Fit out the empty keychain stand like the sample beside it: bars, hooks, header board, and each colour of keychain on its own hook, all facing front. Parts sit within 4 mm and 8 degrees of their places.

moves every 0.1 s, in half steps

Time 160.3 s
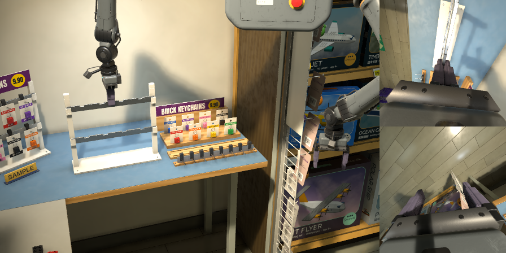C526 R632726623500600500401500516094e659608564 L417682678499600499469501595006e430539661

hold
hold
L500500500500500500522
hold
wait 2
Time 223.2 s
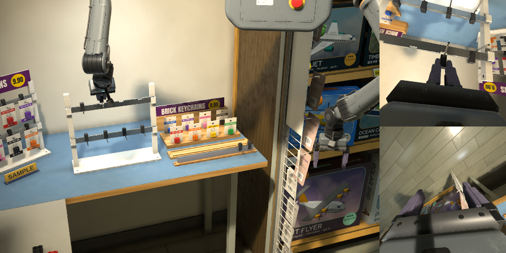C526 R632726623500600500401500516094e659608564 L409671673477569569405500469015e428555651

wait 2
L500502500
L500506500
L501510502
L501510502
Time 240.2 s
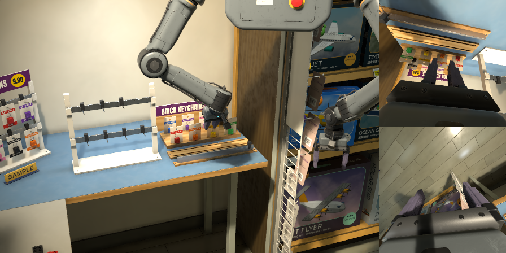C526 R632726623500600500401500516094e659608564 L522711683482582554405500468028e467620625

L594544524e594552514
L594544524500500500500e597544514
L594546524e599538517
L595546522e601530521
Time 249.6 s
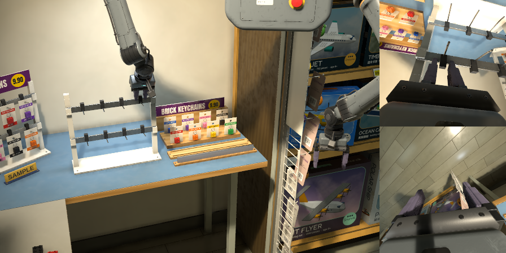C526 R632726623500600500401500516094e659608564 L446678688482583553405499468028e429550660

L507482485
L518468467
L539476447
L562492433500502500500
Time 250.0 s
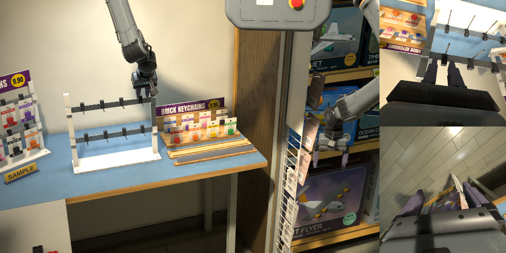C526 R632726623500600500401500516094e659608564 L451673681482583553405499469028e429550660

L578500434497508502500
L584504452495518504500
L578508481491526504500
L566510502487532507500
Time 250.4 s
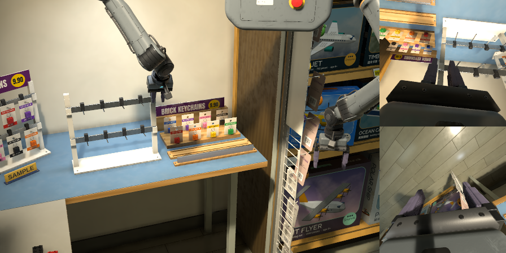C526 R632726623500600500401500516094e659608564 L468674671486585551402496480028e428560648

L559508517487534507500
L559508517486534505500
L558510515486534505500
L558510515486534505500
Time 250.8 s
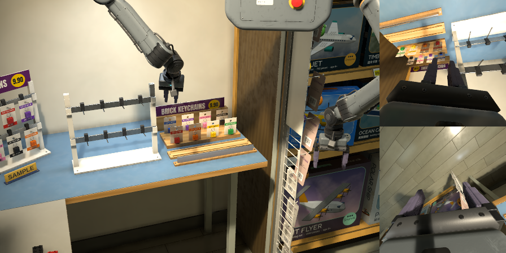C526 R632726623500600500401500516094e659608564 L481676674495589545401490507028e428562648

L556510516485534506500
L555510525486534508500
L548512539487534507500
L540512552486534505500
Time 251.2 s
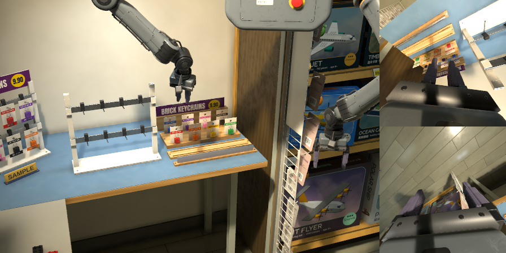C526 R632726623500600500401500516094e659608564 L493679680500593536407487534028e429565649

L526512567486532505500
L516512577486530505500
L512514588486530505500e520560520
L510516596487530507500
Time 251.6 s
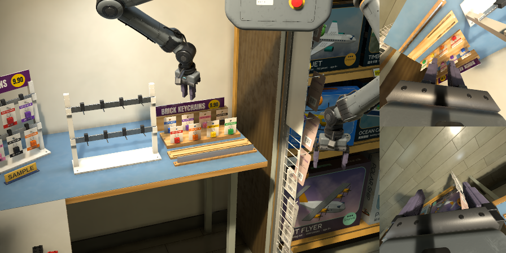C526 R632726623500600500401500516094e659608564 L498681697504596527418488556028e431575652

L511516601486532508500
L511514598485532506500
L511514601486532508500
L509514602486534508500
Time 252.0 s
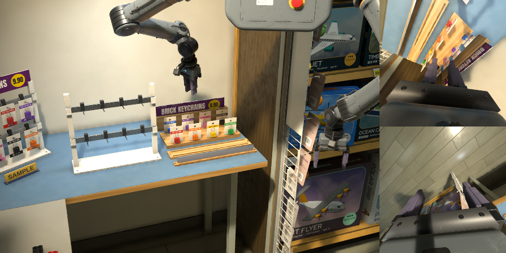C526 R632726623500600500401500516094e659608564 L500685720504599517434490575028e442593662

L511514601487534507500
L511514601487532507500
L511514598487530507500
L510512596490528507500
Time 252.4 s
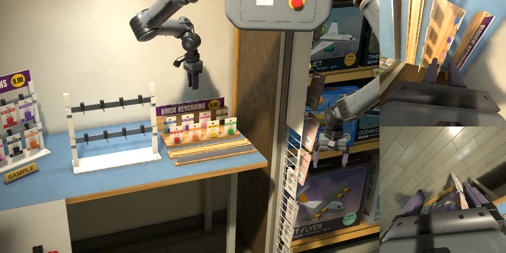C526 R632726623500600500401500516094e659608564 L502687740503600507453496588028e459601681

L506510577492524506500
L503508555494518505500
L499504530495510504500
hold
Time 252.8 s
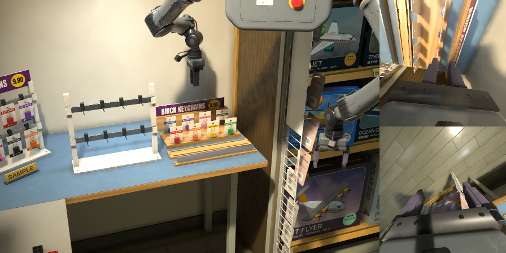C526 R632726623500600500401500516094e659608564 L504689755500600500469500595028e470601694

hold
hold
hold
R500502500 L500502500
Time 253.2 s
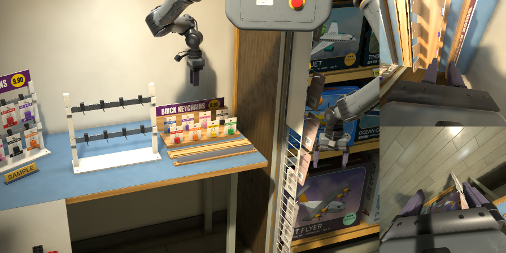C526 R632726623500600500401500516094e659608564 L504689755500600500469500595028e470601694

R500512500e498512501 L500514500e499510498
R500528500e500528500 L500530500e497528500
R500542500e500542500 L500542500e500540500
R500550500e498548504 L500550500e502544499
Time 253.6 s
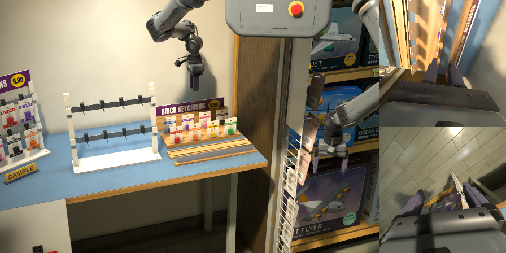C526 R632734623500600500401500516094e658613565 L504697755500600500469500595028e470606694

R498550501e498546504 L500548500e502544499
R500546500e498544501 L500546500e499542498
R500540500e500540500 L500540500e499542498
R500530500e502534496 L500530500e496538498
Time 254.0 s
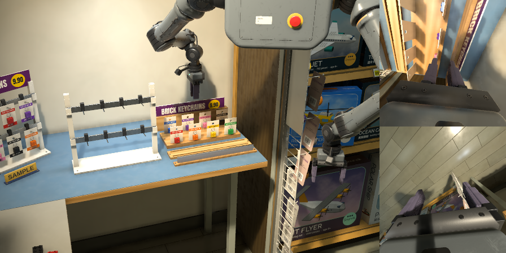C526 R632744623500600500401500516094e658623565 L504707755500600500469500595028e471616694

R500514500e504520495 Le496522501
hold
hold
hold
hold
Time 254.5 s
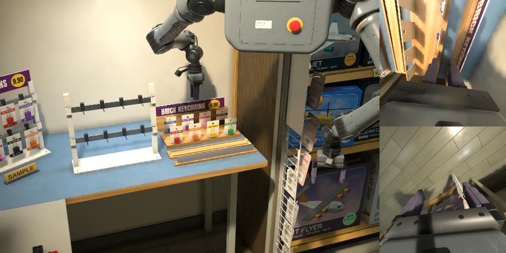C526 R632744623500600500401500516094e659626564 L504707755500600500469500595028e470618694

L494508522
L486516545
L481522566
L479530574
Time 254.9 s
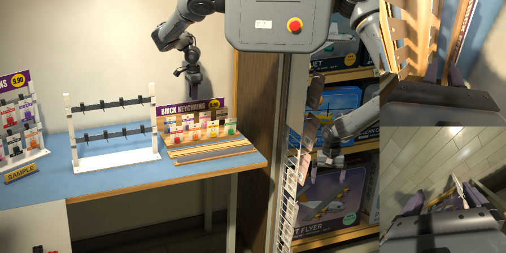C526 R632744623500600500401500516094e659626564 L501710764500600500469500595028e477617700

L484542556
L491554531
L494554509
L500540503
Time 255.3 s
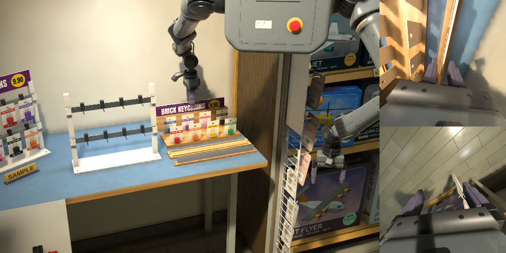C526 R632744623500600500401500516094e659626564 L499721772500600499469501595028e493614708

L498522501
hold
hold
hold
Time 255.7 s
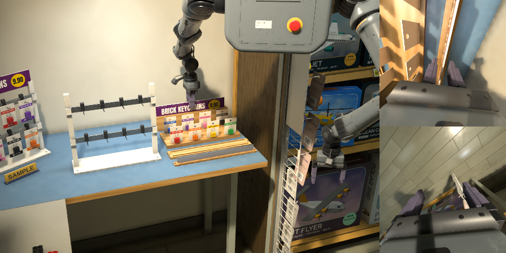C526 R632744623500600500401500516094e659626564 L499723772500600500469500595028e497614709

L502500499500500500472
hold
hold
hold
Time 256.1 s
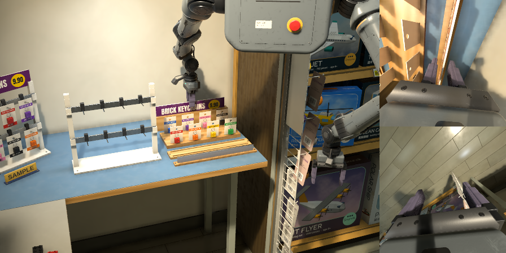C526 R632744623500600500401500516094e659626564 L499723772500600500469500595028e496614709

hold
hold
hold
hold
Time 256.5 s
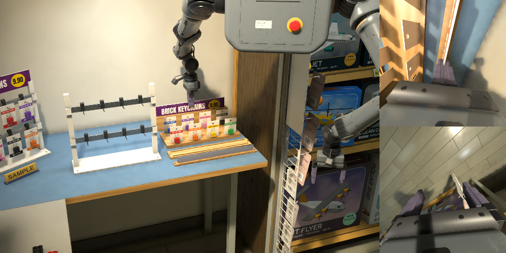C526 R632744623500600500401500516094e659626564 L499723772500600500469500595003e496614709

L501482502
L502462499
L498448484
L500442466
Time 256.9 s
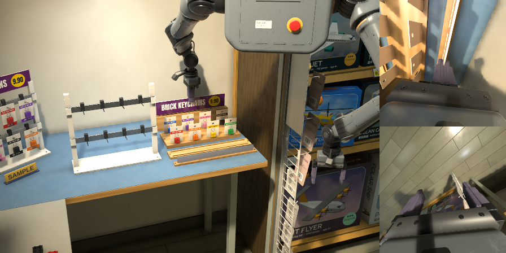C526 R632744623500600500401500516094e659626564 L499716771500600500469500595003e486615705

L497436448
L493430439
L474426440502500499500e410476454
L455426448503500500500e406448462
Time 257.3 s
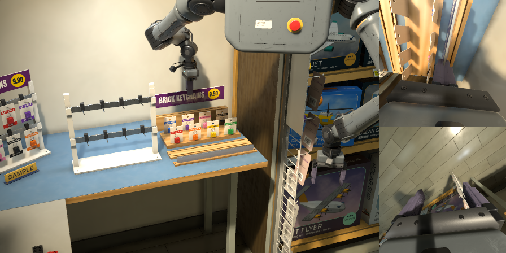C526 R632744623500600500401500516094e659626564 L496701759499600501469499595003e466613694

L438430456503500500500e411430468
L430432462503500500500e418420468
L427434467503500500500e427416467
L425434468503500500500e435424458
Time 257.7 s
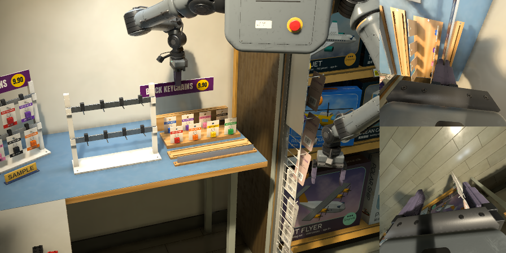C526 R632744623500600500401500516094e659626564 L482686750498600504469495595003e447597687

L427434467503500500500e444436449
L427434467504500502500
L427436467504500502500
L427436467504500502500
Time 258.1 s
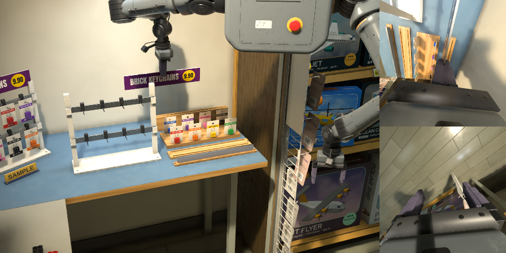C526 R632744623500600500401500516094e659626564 L465672742497600507469492595003e436583675

L427434467504500502500
L425434468504500502500
L427434467506500501500
L427436464506500501500
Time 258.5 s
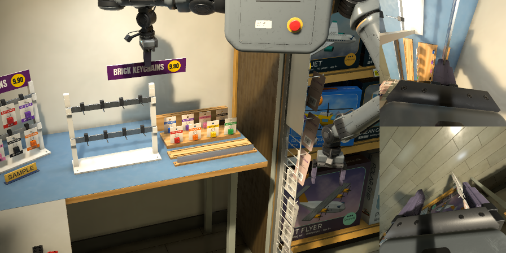C526 R632744623500600500401500516094e659626564 L449657735496599511469488594003e429568661

L429444453504500502500
L432454440504500502500
L440468427506500501500
L449484416507500503500
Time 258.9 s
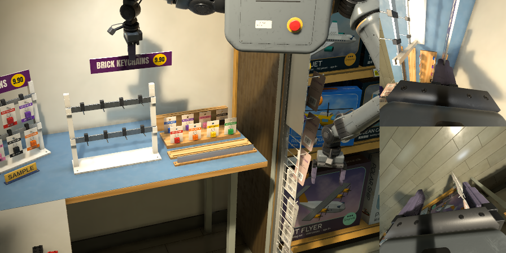C526 R632744623500600500401500516094e659626564 L435647724494599514469485594003e428550644

L458496407507500503500
L462502404506500501500
L464504403504500502500e526456417
L465504404505500504500
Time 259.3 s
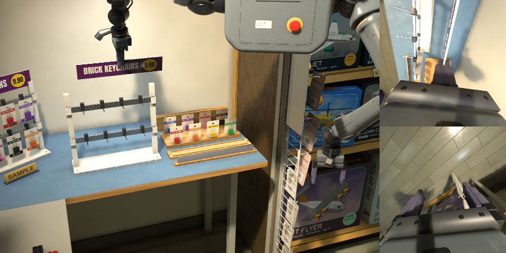C526 R632744623500600500401500516094e659626564 L425647701492598519470479593003e433537625

L466508409
L468512415504500502500
L475514432
L485514452
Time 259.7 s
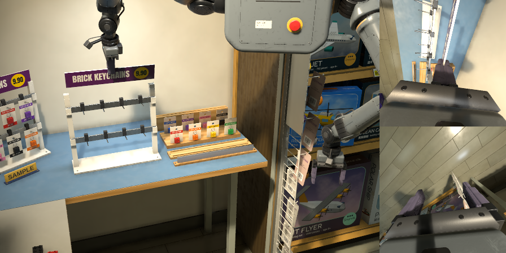C526 R632744623500600500401500516094e659626564 L418649682491597522470476592003e439532612

L492510476
hold
hold
hold
L498500501
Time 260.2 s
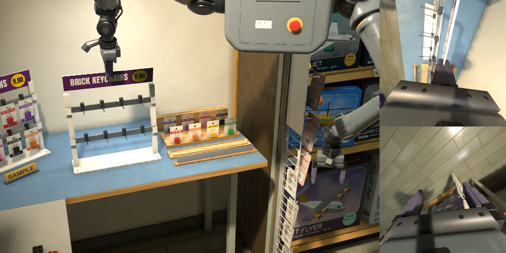C526 R632744623500600500401500516094e659626564 L418650679491597522470476592003e440531611

L497502500
L497506500
L498510501
L500510503503500500500
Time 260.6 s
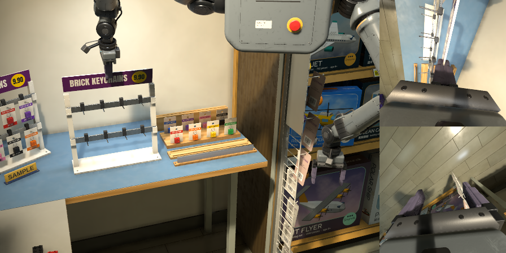C526 R632744623500600500401500516094e659626564 L417652679491597522470476592003e440532612

L500506500503502500500
L500504497500504500500
L503502500
L506502501497500500500
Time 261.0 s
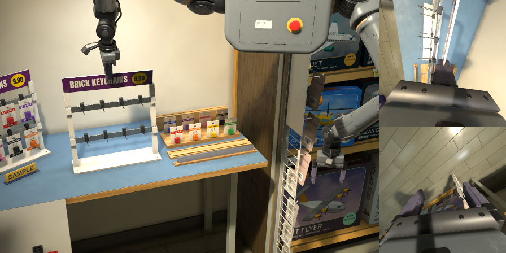C526 R632744623500600500401500516094e659626564 L417653679491597523471475593003e439533612

L504504502
L501504502498500497500
L500504497
L501502494500498497500
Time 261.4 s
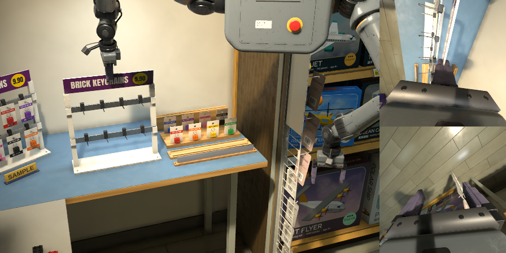C526 R632744623500600500401500516094e659626564 L418654680492597522471477593003e439533613

L499502496496498495500
L498502501491498494500
L498504504486500495500
L497504507486500495500
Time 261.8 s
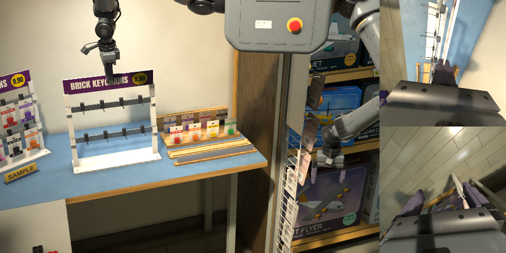C526 R632744623500600500401500516094e659626564 L417654680495599516469483594003e437533616

L496504505486500495500
L496506505488500497500
L499506506488500497500
L499506506489500498500
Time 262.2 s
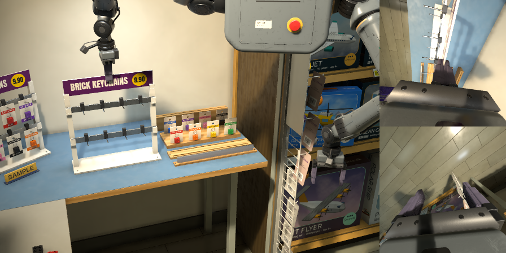C526 R632744623500600500401500516094e659626564 L417655681498600506469494595003e435535623

L499508506492500499500
L498510504493500497500
L500508503
L498504501
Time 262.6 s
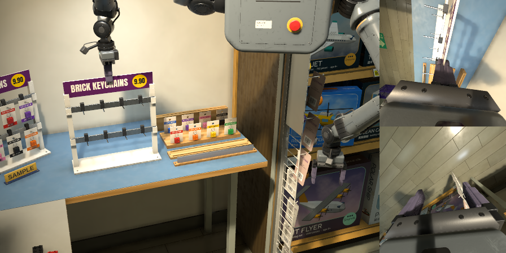C526 R632744623500600500401500516094e659626564 L417657682500600501469499595003e433537628

L498500501500500500500
hold
hold
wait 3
L500500503
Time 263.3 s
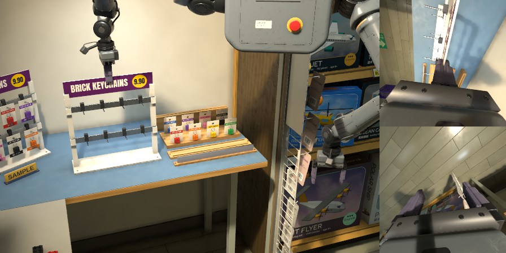C526 R632744623500600500401500516094e659626564 L416657682500600500469500595003e433537628

hold
hold
L500500503500500500525
hold
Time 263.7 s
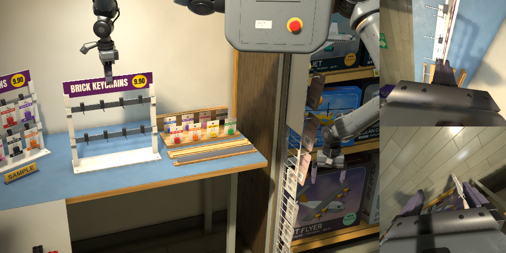C526 R632744623500600500401500516094e659626564 L416657682500600500469500595003e433538628

hold
hold
hold
hold
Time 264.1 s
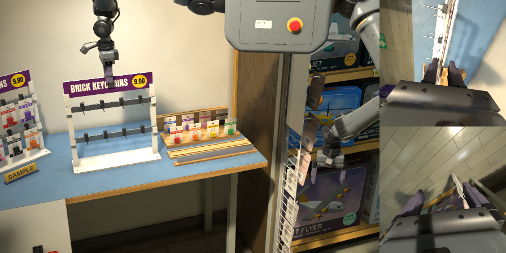C526 R632744623500600500401500516094e659626564 L416657682500600500469500595028e433538629

hold
hold
hold
hold
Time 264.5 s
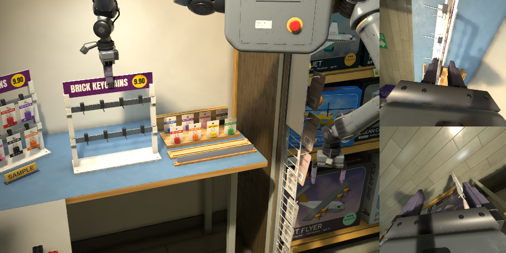C526 R632744623500600500401500516094e659626564 L416657682500600500469500595028e433538628

L500500497
hold
hold
hold
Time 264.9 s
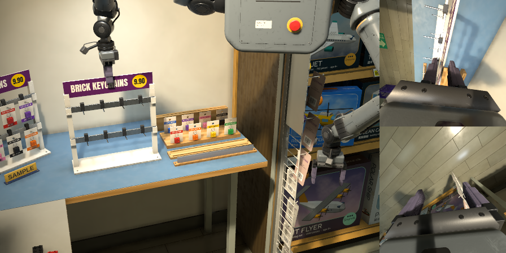C526 R632744623500600500401500516094e659626564 L416657682500600500469500595028e433538628

L500478500500500500512
L503458498e511484477
L522456489502496499500
L548466480503492498500
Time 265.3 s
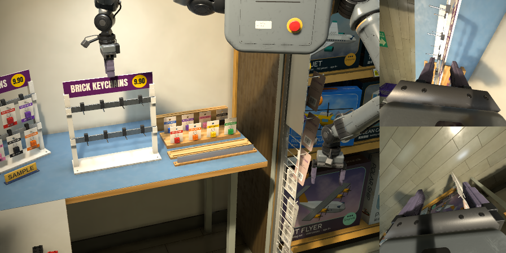C526 R632744623500600500401500516094e659626564 L420649680500600501467499594040e435534624

L574482469505488496500
L589498463505486496500
L595510468508484497500
L598520479509482496500
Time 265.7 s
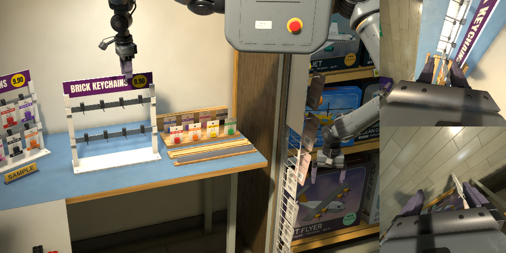C526 R632744623500600500401500516094e659626564 L439649673502600506456495590040e440530614

L596532497508480494500e492524489
L591544513508478494500
L584554528511476495500
L577560535511476495500
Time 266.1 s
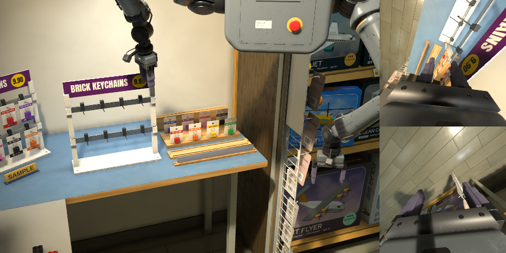C526 R632744623500600500401500516094e659626564 L459660677504599514441491580040e436538616

L575560539510478493500
L576560541510478493500
L575560539509476496500
L575560539509476496500
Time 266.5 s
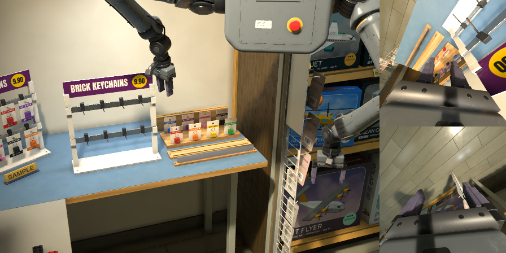C526 R632744623500600500401500516094e659626564 L476673686505597522427488568040e428552632

L574560540511476495500
L573562539511476495500
L568564540511474495500
L563568539513472493500
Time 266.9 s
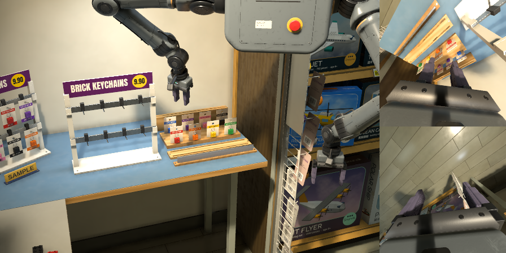C526 R632744623500600500401500516094e659626564 L491688695504595531415487551040e428570654

L545572532513470493500
L529572526513470493500
L508570521515468494500
L493568515515468494500e526558533
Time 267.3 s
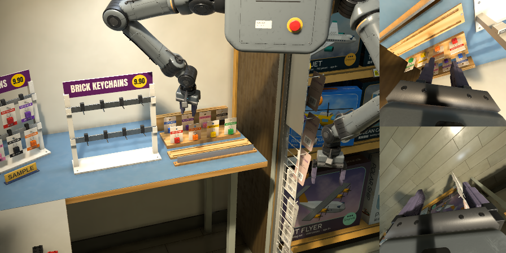C526 R632744623500600500401500516094e659626564 L496704700499591541405487527040e434587668

L484566512514468492500
L479566512514468492500
L476566508514468492500
L477566509515470494500
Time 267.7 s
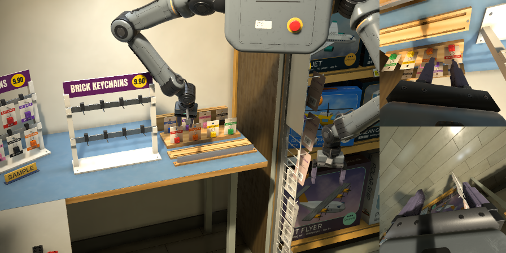C526 R632744623500600500401500516094e659626564 L492719703493587550400491502040e440599672

L477566509514468495500
L479566508513468493500e536558506
L479562508513470493500e537554503
L479556508513472493500e535550497
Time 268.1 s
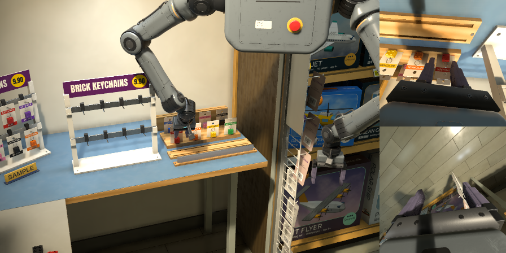C526 R632744623500600500401500516094e659626564 L488731704486582555402496481040e448612673

L484544505509478496500
L490530503506486498500
L494514502503492498500
hold
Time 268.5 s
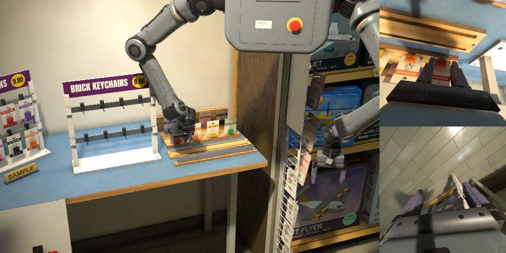C526 R632744623500600500401500516094e659626564 L485739705481580557405501468040e452619672

hold
L500500500
L500502503
L496512515500500503500
L493522527
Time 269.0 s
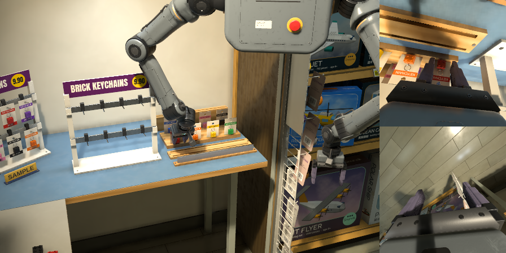C526 R632744623500600500401500516094e659626564 L485739706481580557405500468040e453619672

L494522529
L494518522
L494510512
L498502504
